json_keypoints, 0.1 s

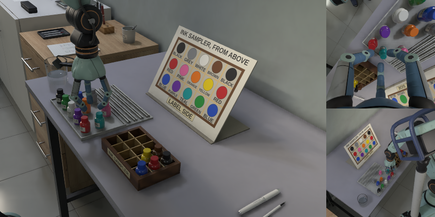R 373 150 841, 1 -1 -100, 72 69 0, 34, tips 0 -25 146, 22 12 146, -22 13 146. Base. Camera 479 -731 1343, 10 86 -51, 100 -9 4
{"arm": {"points": [371.7, 150.9, 960.6, 353.6, 130.9, 840.5, 392.8, 168.7, 840.7], "thumb": [0.0, -25.4, 146.0], "index": [21.7, 12.3, 146.3], "middle": [-21.8, 13.0, 146.5]}, "base": [0.0, 0.0, 0.000]}

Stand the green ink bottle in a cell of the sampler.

{"arm": {"points": [340.0, 189.9, 960.6, 321.1, 170.3, 840.5, 360.8, 208.5, 840.7], "thumb": [0.0, -26.0, 146.1], "index": [21.8, 12.2, 146.2], "middle": [-21.8, 13.1, 146.4]}, "base": [-0.1, 0.0, 0.000]}
